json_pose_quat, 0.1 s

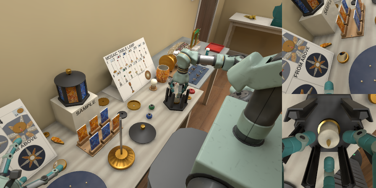R 377 -516 89, 2 -2 -100, -100 2 -2, 46, tips 0 -31 146, 27 16 147, -27 16 147. L 517 286 238, 41 -86 -30, -91 -42 -2, 142, tips 0 82 147, 71 -41 147, -71 -41 147. Base. Camera 85 393 767, 41 -68 -60, -84 -55 4
{"right": {"position": [0.377, -0.516, 0.089], "rotation": [0.001, -0.698, 0.716, -0.014], "gripper": 0.046, "thumb": [0.000, -0.031, 0.146], "index": [0.027, 0.016, 0.147], "middle": [-0.027, 0.016, 0.147]}, "left": {"position": [0.517, 0.286, 0.238], "rotation": [0.311, 0.678, -0.439, 0.502], "gripper": 0.142, "thumb": [0.000, 0.082, 0.147], "index": [0.071, -0.041, 0.147], "middle": [-0.071, -0.041, 0.147]}, "base": [0.000, 0.000, 0.000]}

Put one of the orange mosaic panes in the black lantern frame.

{"right": {"position": [0.381, -0.507, 0.160], "rotation": [0.001, -0.698, 0.716, -0.013], "gripper": 0.025, "thumb": [0.000, -0.020, 0.147], "index": [0.017, 0.010, 0.147], "middle": [-0.018, 0.010, 0.147]}, "left": {"position": [0.517, 0.287, 0.238], "rotation": [0.311, 0.677, -0.439, 0.502]}}
